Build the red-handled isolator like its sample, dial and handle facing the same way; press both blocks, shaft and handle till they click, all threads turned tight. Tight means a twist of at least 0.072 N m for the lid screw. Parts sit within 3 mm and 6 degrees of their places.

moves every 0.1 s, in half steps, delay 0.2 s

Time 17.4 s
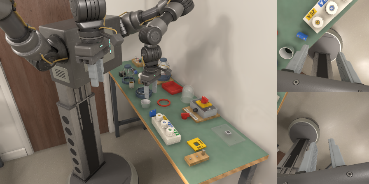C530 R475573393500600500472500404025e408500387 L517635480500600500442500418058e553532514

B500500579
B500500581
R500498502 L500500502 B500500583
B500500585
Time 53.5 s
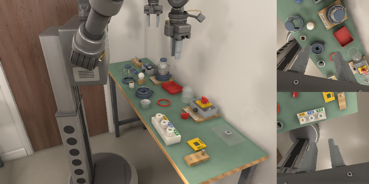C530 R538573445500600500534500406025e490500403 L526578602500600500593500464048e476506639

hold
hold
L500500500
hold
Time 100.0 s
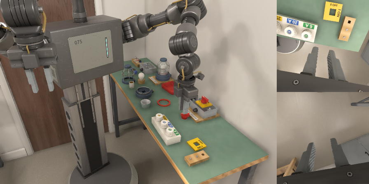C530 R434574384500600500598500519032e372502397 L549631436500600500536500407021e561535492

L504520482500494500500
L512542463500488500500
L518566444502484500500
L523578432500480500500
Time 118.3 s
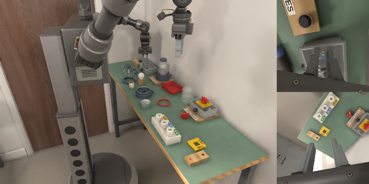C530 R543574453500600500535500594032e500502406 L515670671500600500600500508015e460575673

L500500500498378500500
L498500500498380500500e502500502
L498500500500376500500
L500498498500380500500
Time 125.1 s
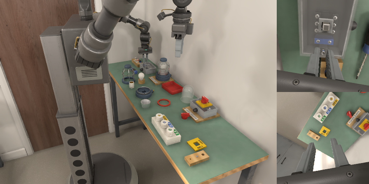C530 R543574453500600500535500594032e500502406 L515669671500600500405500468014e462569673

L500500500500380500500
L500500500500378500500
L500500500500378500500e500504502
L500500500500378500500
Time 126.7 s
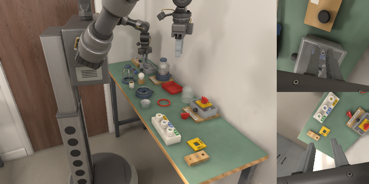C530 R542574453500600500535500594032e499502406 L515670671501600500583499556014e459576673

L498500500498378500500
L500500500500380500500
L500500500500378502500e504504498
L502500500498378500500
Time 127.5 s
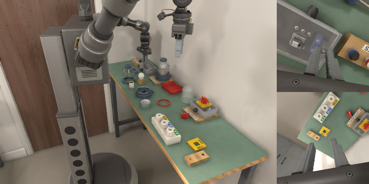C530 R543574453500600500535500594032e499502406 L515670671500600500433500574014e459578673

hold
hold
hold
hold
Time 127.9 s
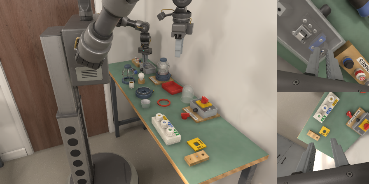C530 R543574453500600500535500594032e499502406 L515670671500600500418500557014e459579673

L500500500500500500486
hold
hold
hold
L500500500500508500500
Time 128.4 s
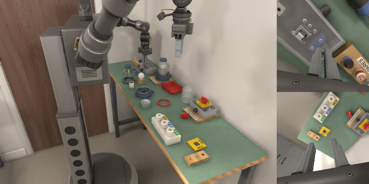C530 R542574453500600500535500594032e499502406 L515670671500600500418500557007e459579673

L500502500500520500500
L500502500500548500500e500492500
L500502500500582500500
L500502500500608500500
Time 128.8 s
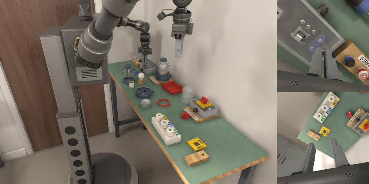C530 R542574453500600500535500594032e499502406 L515670671500600500424500565007e459579673

L500502500500618500500
L500502500500618500500
L500502498500620500500e504488498
L500502498500618500500
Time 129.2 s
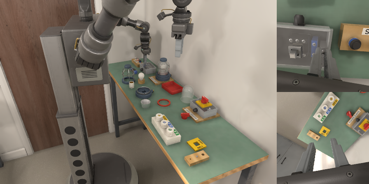C530 R542574453500600500535500594032e499502406 L515670671500600500488500599007e459578673

L500502498500620498500
L500502500500620498500
L500502500500620500500
L500502500502618500500
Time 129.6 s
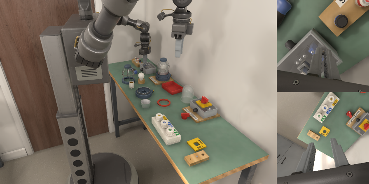C530 R543574453500600500535500594032e500502406 L515670671500600500566500575007e460576673

L500502500500618500500
L500502500500620500500e506492501
L500502500500618500500
L500502500500618500500
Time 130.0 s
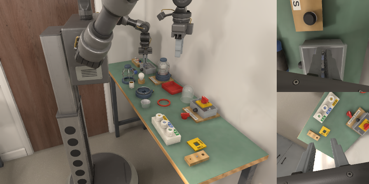C530 R542574453500600500535500594032e500502406 L515670671500600500600500501007e460576673

L498502500500620500500
L498502500500620498500e502488502
L498502500500618498500
L498502500500616500500
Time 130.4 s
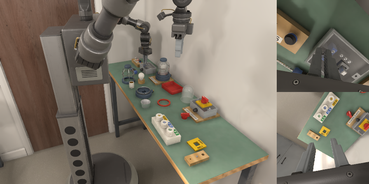C530 R543574453500600500535500594032e499502406 L515670671500600500567500426007e461574673

L500502502500618500500
L500502502500618500500
L500502502500618500500
L500502502500604500500e504492498
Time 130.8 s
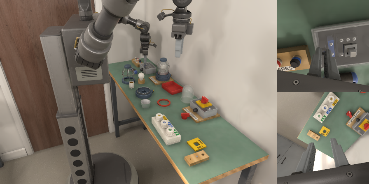C530 R542574453500600500535500594032e500502406 L515670671500600500491500400007e461572673

L500502502500570500500
L500502502502550500500
L500502502502540500500
L500502502500540500500
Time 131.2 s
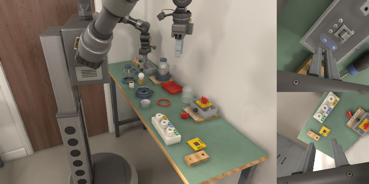C530 R542574453500600500535500594032e500502406 L515670671500600499433500426007e462571673

L500502502500538500500
L500500502500554500500
L500498502500584500500e502486502
L500498500500582498500
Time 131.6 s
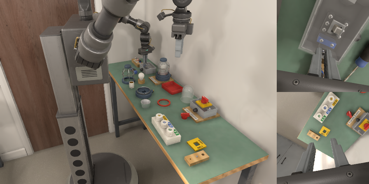C530 R542574453500600500535500594032e500502406 L515670671500600500414500448007e462571673

L500498500500548500500
hold
L500498500500502500500
hold
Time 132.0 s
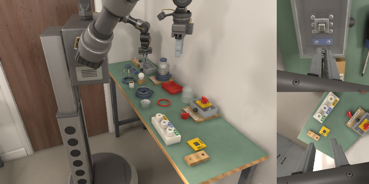C530 R543574453500600500535500594032e500502406 L515670671500600500401500490007e462569673

hold
L500498498500500500510
L500498498500500500507
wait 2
L498500500500492500500
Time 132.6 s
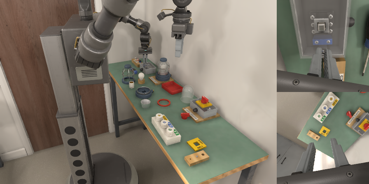C530 R543574453500600500535500594032e500502406 L515670671500600500400500490014e463569672

L498500500500452500500
L500500500500408500500
L500500500500384500500
L500500500500380500500
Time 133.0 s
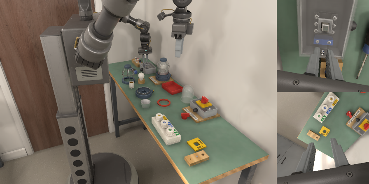C530 R543574453500600500535500594032e500502406 L515670671500600500405500469014e462569673

L500500500500380500500
L500500500500380500500e500502502
L500500500500380500500
L500500500500380500500
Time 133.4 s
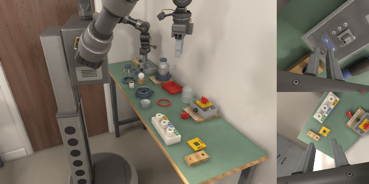C530 R543574453500600500535500594032e500502406 L515670671500600500460500408014e461572673

L498500500500378500500
L500498500500380500500
L500500500500380500500
L500500500500380500500e498500500
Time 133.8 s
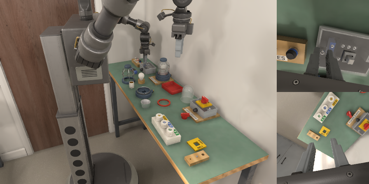C530 R543574453500600500535500594032e500502406 L515670671500600500543500410014e461573673

L500500500500380500500
L500498500498382500500
L498500500498380500500
L500500500500380500500
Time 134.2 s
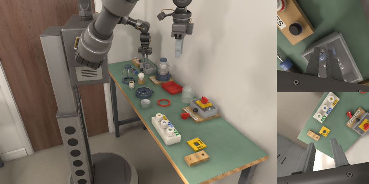C530 R543574453500600500535500594032e500502406 L515670671500600500596500472014e460574673

L500500500500380502500
L500500500500380500500
L500500500500380500500e500498500
L500500500500382500500
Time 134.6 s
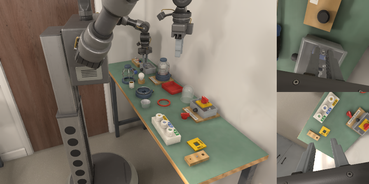C530 R542574453500600500535500594032e500502406 L515670671500600500584500555014e460576673

L502498498498382500500
L498500498498380500500
L498500500500378500500
L500500500500380500500
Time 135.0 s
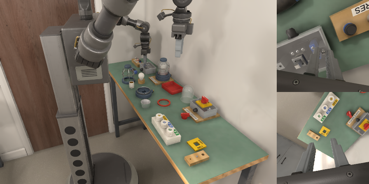C530 R543574453500600500535500594032e500502406 L515670671501600500515500599014e459576673

L500500500500380500500
L500500500500388500500
L500500500498428500500e504498500
L500500500498470500500
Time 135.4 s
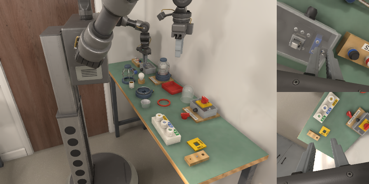C530 R543574453500600500535500594032e500502406 L515670671500600500436500576014e459578673

hold
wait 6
L500500500500500500486
hold
hold
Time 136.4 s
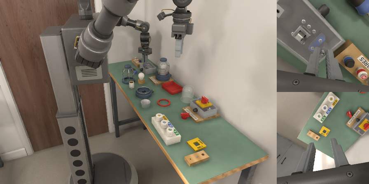C530 R543574453500600500535500594032e500502406 L515670671500600500420501560014e459578673

hold
L500502500500506500500
L500504500500520500500
L500504500500548500500
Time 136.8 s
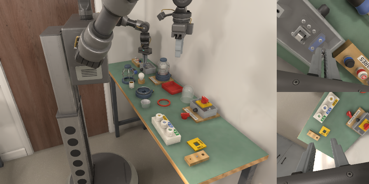C530 R543574453500600500535500594032e500502406 L515670671500600500420501560007e459578673

L500504498500582500500
L500504498500608500500
L500504498502618500500
L500504500502618500500
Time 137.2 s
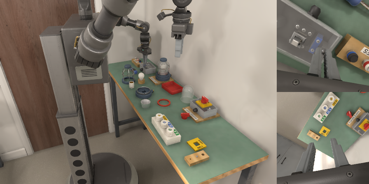C530 R542574453500600500535500594032e500502406 L515670672500600500443501582007e459578673

L500504498500618500500e502492500
L500504498500620500500
L500504498500620500500
L500504500500618500500
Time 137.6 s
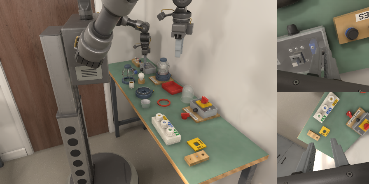C530 R542574453500600500535500594032e500502406 L515670672501600500522500597007e459577673

L500504500500618500500e508490501
L500504500500618500500
L500504498500618500500
L500504498500620500500
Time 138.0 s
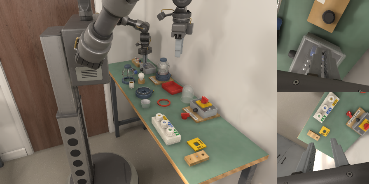C530 R542574453500600500535500594032e499502406 L515670671501600500587500549007e460576673

L500504500500618500500
L500504500500618500500
L500504500500618500500e506492499
L498504500500618500500
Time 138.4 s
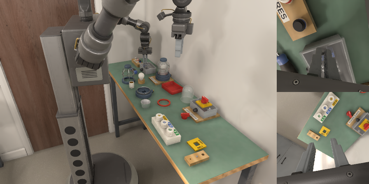C530 R542574453500600500535500594032e499502406 L515670671500600500595500468007e460574673

L498504500500618500500
L498504500500618500500
L498504500500618500500e502492498
L498504500500620500500
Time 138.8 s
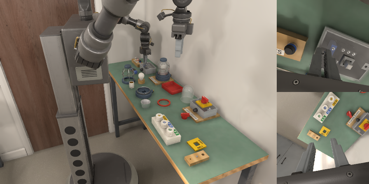C530 R543574453500600500535500594032e500502406 L515670671500600500540500408007e461573673

L498504500500618500500
L498504502500600500500
L498504502500570500500
L498502502500548500500
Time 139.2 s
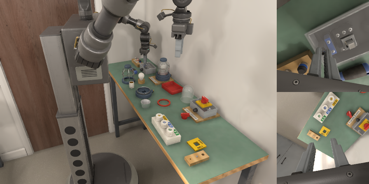C530 R542574453500600500535500594032e500502406 L515670671500600500458500409007e461572673

L498502502500540500500e502490500
L500502502500538500500
L500502502502538500500
L500502502502556500500
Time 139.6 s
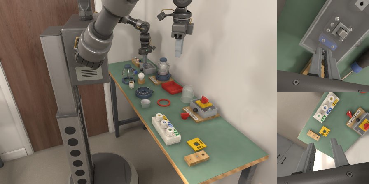C530 R543574453500600500535500594032e500502406 L515670671500600499425500434007e462571673

L500500502500584500500
L500500502500582500500
L500500500500546500500
L500500500500514500500
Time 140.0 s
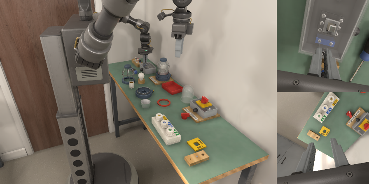C530 R543574453500600500535500594032e499502406 L515670671500600500405500470007e462570673

hold
hold
L500500500500500500510
L500500500500500500507
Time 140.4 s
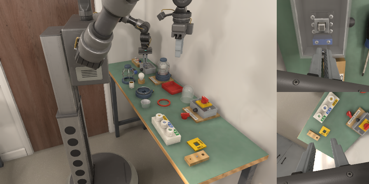C530 R543574453500600500535500594032e499502406 L515670671500600500401500490007e462569673

hold
hold
L500500498500492500500
L498498498500452500500
L498498500500410500500
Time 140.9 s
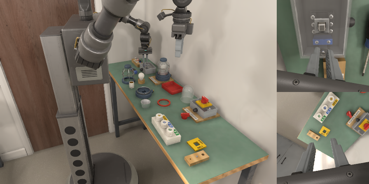C530 R543574453500600500535500594032e499502406 L515670672500600500401500490014e462569673

L500500500500388500500e498504502
L500500500500382500500
L500500500500380500500
L500500500500380500500
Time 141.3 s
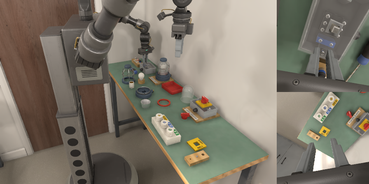C530 R542574453500600500535500594032e499502406 L515670671500600500419500442014e462570673

L500500500500382500500
L500500500500382500500
L500500500500382500500e498500500
L500500500500382500500
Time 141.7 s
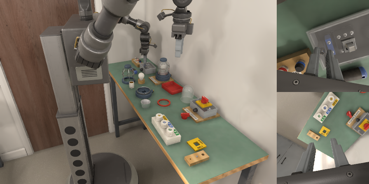C530 R543574453500600500535500594032e500502406 L515670671500600500490500401014e461572673

L502498500500382500500
L500500500500380500500
L500500500500380500500
L498500500500382500500
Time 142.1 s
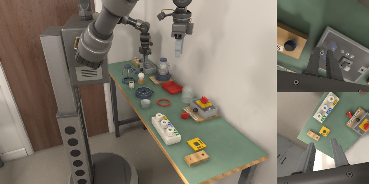C530 R543574453500600500535500594032e500502406 L515670671500600500567500426014e461573673

L500500500498382500500e496500500
L500500500498382500500
L500500500500382500500
L498500498500380502500
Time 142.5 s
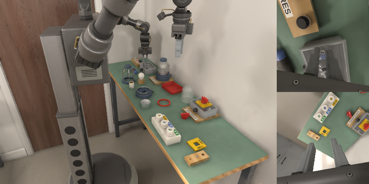C530 R543574453500600500535500594032e500502406 L515670671501600500600499501014e460575673

L498500500500382500500
L500500500500380500500
L500500500500382500500
L500498500498380500500e502500502
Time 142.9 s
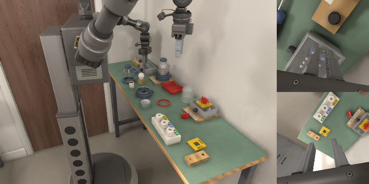C530 R543574453500600500535500594032e500501406 L515670671500600500566500575014e459576673

L500500500498382500500
L500498498500382500500
L500498498500382500500
L500500500500388500500
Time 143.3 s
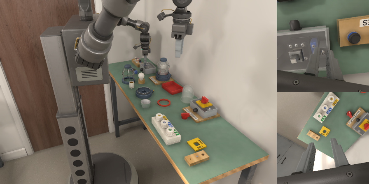C530 R543574453500600500535500594032e499503406 L515670671501600500488500599014e459577673

L500500502500428500500
L500500500500470500500
hold
hold
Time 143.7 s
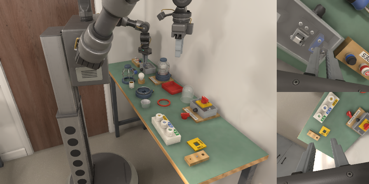C530 R543574453500600500535500594032e499502406 L515670672500600500425500566014e459579673

L500500500500502500486
hold
hold
hold
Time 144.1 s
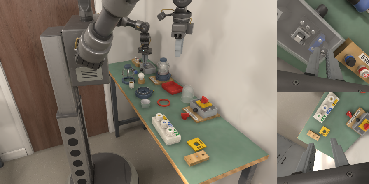C530 R543574453500600500535500594032e499502406 L515670671500600500424500565014e459579673

L500500500500502500500
L500502500500512500500
L500504500500530500500
L500504500500566500500e504490498
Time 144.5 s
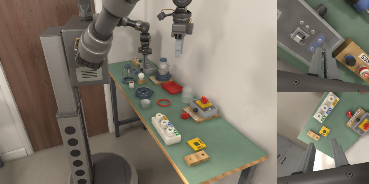C530 R543574453500600500535500594032e499502406 L515670671500600500425500566007e459579673

L500504500500596500500
L500504500500612500500
L500504498500616500500
L500504498500616500500
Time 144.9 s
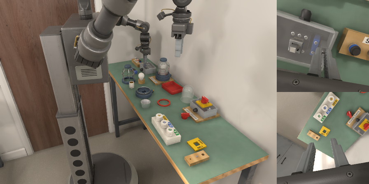C530 R542574453500600500535500594032e500501406 L515670672501600500467500594007e459577673

L500504498500618500500
L500504500500616500500
L500504500500616500500
L500502498502616500500e506490501
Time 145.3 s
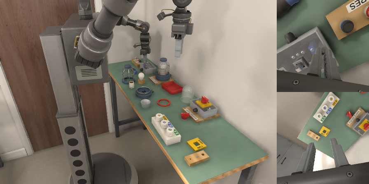C530 R542574453500600500535500594032e500501406 L515670672501600500547500588007e459577673

L500502498502616500500
L500502498500618500500
L498502500500618500500
L498502500500614500500
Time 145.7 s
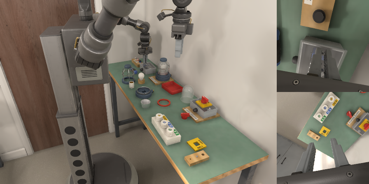C530 R542574453500600500535500594032e500502406 L515670671501600500597499526007e460575673

R500500500 L498502500500616500500e506490501
L498502500500618500500
L498502500500618500500
L498502500502616500500
